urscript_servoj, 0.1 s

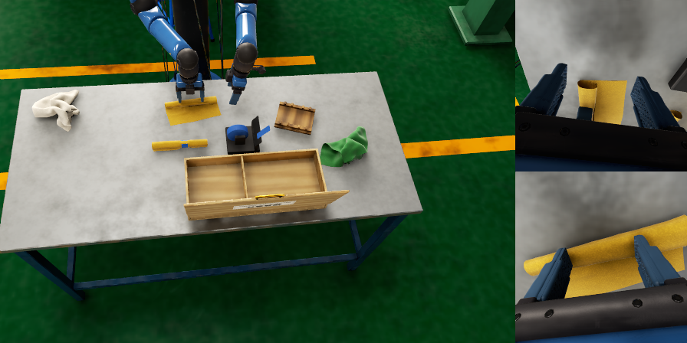R joints -26 4 92 0 -96 29, 422 -53 894, 0 0 -100, 7 100 0, 78. L joints -9 3 99 12 -101 -82, 445 111 933, -2 -20 -98, 100 -7 0, 80. Torso joints 816. Base. Camera 1534 -88 2312, -46 15 -88, 18 98 8
servoj([-0.4452, 0.0632, 1.6128, -0.0033, -1.6788, 0.5106]) # right
rq_move(44) # right
servoj([-0.1599, 0.0533, 1.7315, 0.2099, -1.7644, -1.4389]) # left
rq_move(38) # left
set_torso([0.816])
set_base([0.000, 0.000, 0.0000])

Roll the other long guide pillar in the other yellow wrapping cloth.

servoj([-0.4329, 0.0819, 1.5839, -0.0028, -1.6675, 0.4983]) # right
servoj([-0.1598, 0.0555, 1.7288, 0.2100, -1.7647, -1.4389]) # left
set_base([0.000, 0.000, 0.0003])
